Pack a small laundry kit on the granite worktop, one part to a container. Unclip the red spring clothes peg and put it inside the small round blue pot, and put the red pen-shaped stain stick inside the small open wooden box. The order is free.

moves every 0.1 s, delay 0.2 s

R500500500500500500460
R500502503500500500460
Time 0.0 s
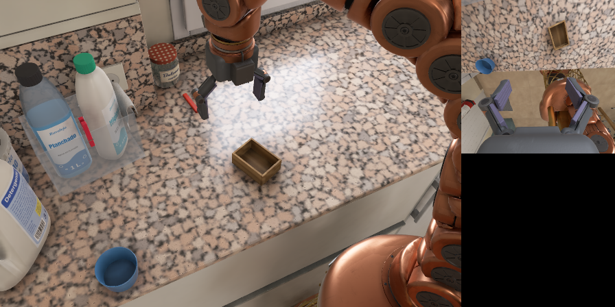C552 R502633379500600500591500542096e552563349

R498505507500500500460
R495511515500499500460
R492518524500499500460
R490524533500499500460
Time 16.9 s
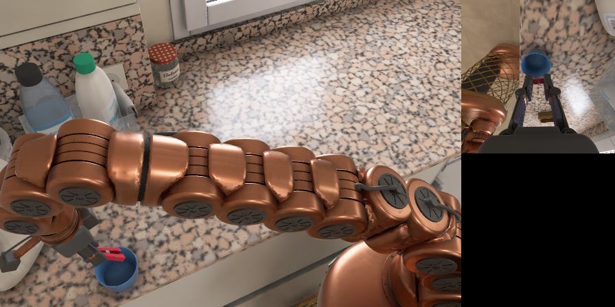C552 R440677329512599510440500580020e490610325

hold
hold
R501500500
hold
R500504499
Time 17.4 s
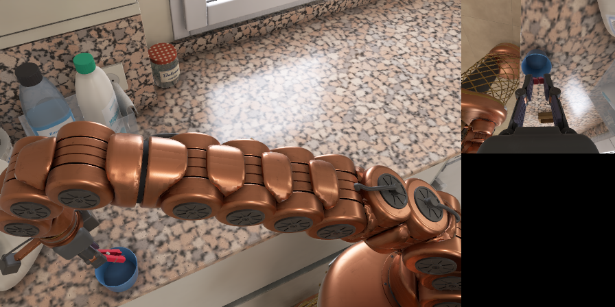C552 R440677329512599509439500580020e490610325

R500509499
R501517499
R502523500
R502525500
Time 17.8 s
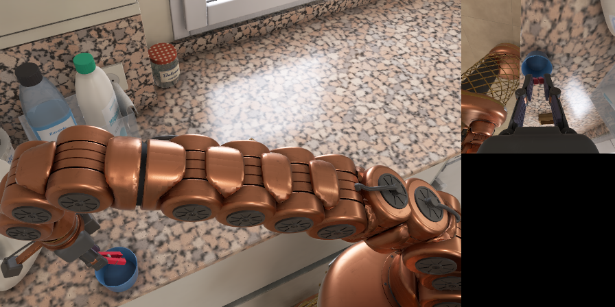C552 R440681329513599509440500580020e490611325

R503522501
R503515502
R502509502
R501502501
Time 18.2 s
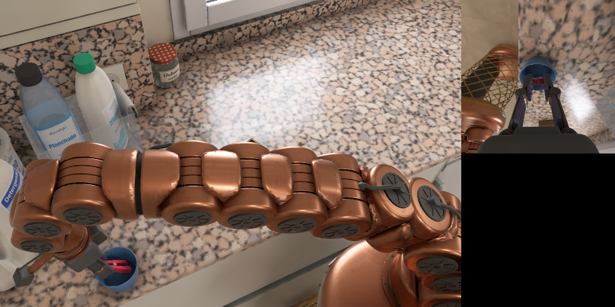C552 R441691329513599509439500580020e490613324

R500500500
hold
hold
R500499500500500500514
hold
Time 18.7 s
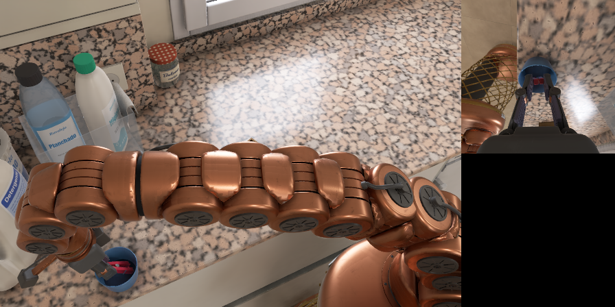C552 R442692329513599509439500580020e490613324

hold
hold
hold
hold
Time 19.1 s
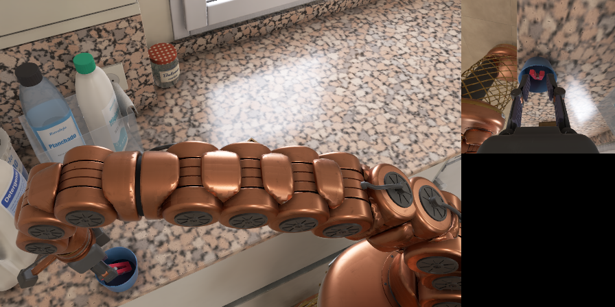C552 R441692329513599509439500580034e490613324

R500497500
R501492500
R502481500500500500536
R504469499
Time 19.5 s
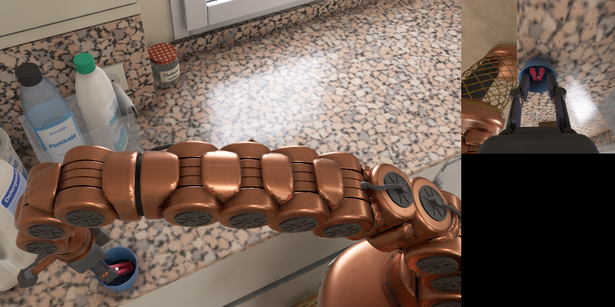C552 R441691329513599509439500580034e490613324

R510462498499500501500
R518461498498500502500
R524466498498500503500
R524474498497500503500
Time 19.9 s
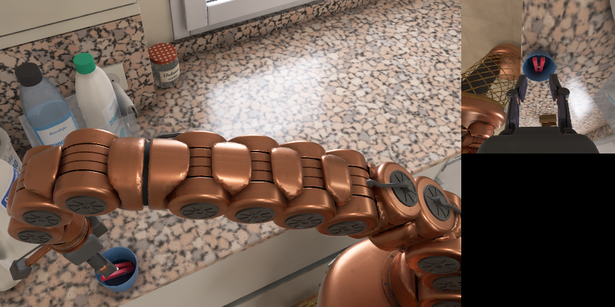C552 R444678328511599509439500580050e496602324

R522485498497500502500
R514492499
R507495499
R503498500500500500500
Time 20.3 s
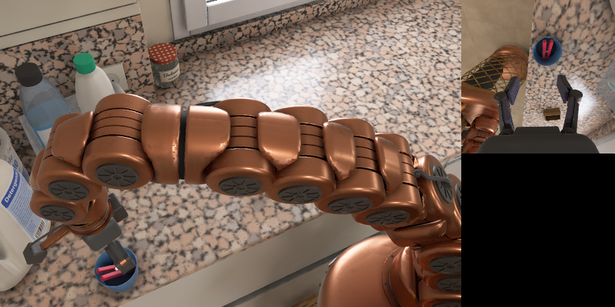C552 R454668328506600505440500580070e507591323

hold
hold
hold
hold
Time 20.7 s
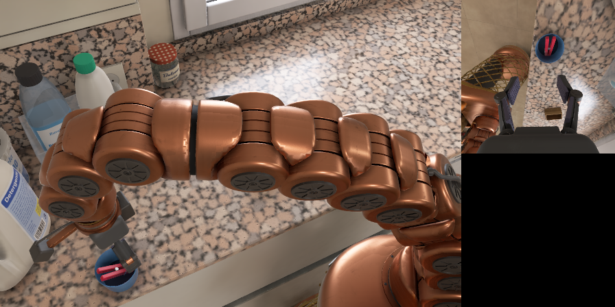C552 R455667328506600505439500580070e508590323

hold
hold
hold
hold
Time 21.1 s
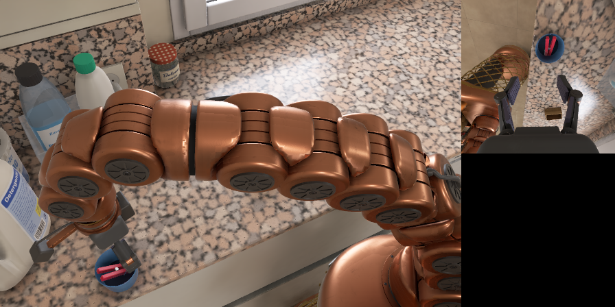C552 R455668328506600505439500580070e508590323

hold
hold
hold
hold
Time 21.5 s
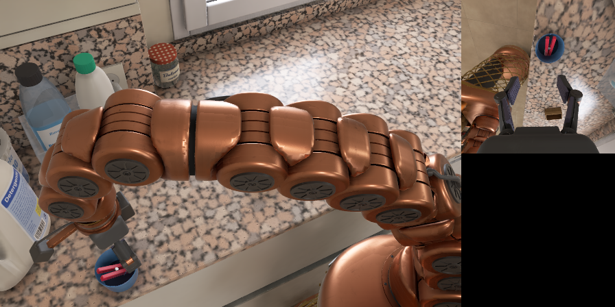C552 R455668328506600505439500580070e508590323

done
